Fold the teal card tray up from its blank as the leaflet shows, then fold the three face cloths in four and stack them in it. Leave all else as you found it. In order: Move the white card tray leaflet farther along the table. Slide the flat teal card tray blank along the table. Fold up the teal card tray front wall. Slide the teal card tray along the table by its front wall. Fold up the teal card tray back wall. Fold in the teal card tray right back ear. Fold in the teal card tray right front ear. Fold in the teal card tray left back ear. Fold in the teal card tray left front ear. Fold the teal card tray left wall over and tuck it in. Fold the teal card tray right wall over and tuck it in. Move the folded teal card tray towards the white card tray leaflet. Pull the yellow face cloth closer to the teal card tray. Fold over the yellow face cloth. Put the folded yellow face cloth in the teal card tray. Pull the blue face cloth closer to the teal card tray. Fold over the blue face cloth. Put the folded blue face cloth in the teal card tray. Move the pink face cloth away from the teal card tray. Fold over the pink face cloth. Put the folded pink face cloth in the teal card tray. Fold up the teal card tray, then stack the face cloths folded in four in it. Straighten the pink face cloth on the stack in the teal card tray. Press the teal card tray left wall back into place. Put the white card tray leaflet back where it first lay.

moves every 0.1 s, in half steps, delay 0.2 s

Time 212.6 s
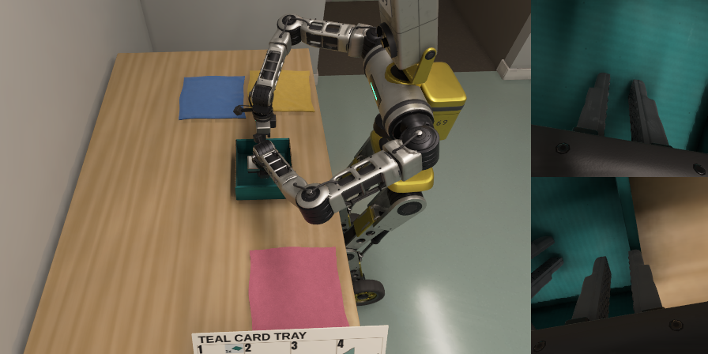C552 R500756496500600501493499600020e524684561 L501775472498594533600500506019e535704393

R508464539500472500500 L504474500493500501500
R511474556500466500500 L504472502492500498500
R513480566500466500500 L504472500492500498500
R515484571500468500500e543484558 L507472499491500500500e496488503
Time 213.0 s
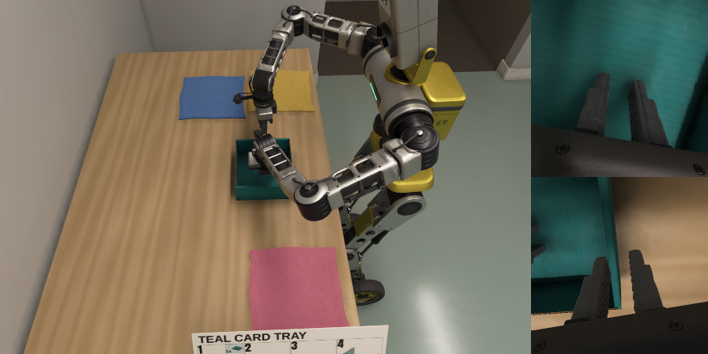C552 R501747504500600500474500597020e529680570 L502770472499596527600500506019e533700394

R518486575500468500500 L509474500491500500500e491476509
R520490576501466498500 L508474502490500498500
R518494575501466498500 L511476501490500498500
R515496567500468500500 L513478502489500499500
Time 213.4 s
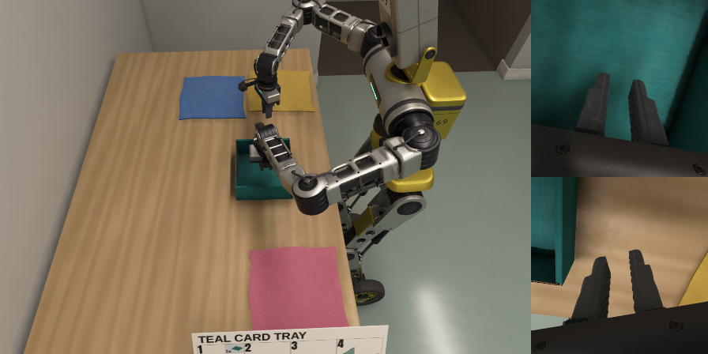C552 R505744521500600500451500587020e539678583 L504764472499598520600499506019e532695395

R514498560500468500500 L511478501489502499500
R514500555501468498500 L513480502489500499500
R515502553501466498500 L516482503489500499500
R515502552500466500500 L521482503489500499500
